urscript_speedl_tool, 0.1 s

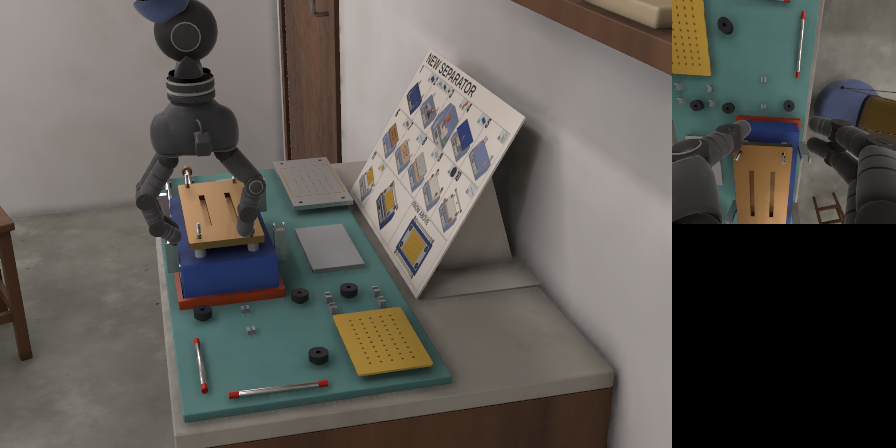R -188 504 1127, 0 100 0, -98 0 -22, 74, tips 0 -56 177, 15 40 170, -15 42 172. Base. Camera 650, -1 41 91, 100 2 0

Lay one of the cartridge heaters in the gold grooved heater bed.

speedl(in_tool([0.111, 0.017, 0.062, 0.00, 0.00, 0.00]), a=5)
rq_move(161)
set_thumb([0.000, 0.038, -0.030])
set_index([0.000, -0.033, -0.007])
set_middle([0.000, -0.027, -0.003])
set_base([0.000, 0.000, 0.00])
